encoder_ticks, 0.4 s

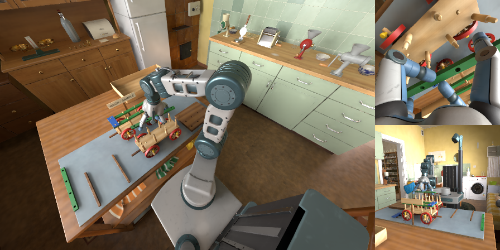R joints 59 -80 -9 124 7 50 5, 473 -48 964, 28 2 -96, 94 18 28, 12, tips 0 -17 128, 98 0 155, 0 14 127, -97 0 156. Torso joints 526. Base. Camera -2 114 1491, 47 -40 -79, -65 -76 0
2720,1134,1947,3453,2130,2611,2103,12,0,-17,128,98,0,155,0,14,127,-97,0,156,526,0,0,2048

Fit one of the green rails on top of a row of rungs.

2698,1097,1947,3499,2143,2562,2091,0,0,-15,127,97,0,156,0,10,123,-97,0,156,526,0,0,2048
